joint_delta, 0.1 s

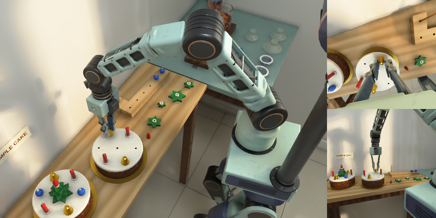R joints -29 32 -23 98 16 52 12, 528 100 105, 1 1 -100, -23 -97 -1, 20. Torso joints 390. Camera 130 708 1018, 20 -63 -75, -95 -31 1

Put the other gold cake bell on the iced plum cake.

R500504502503502493499497
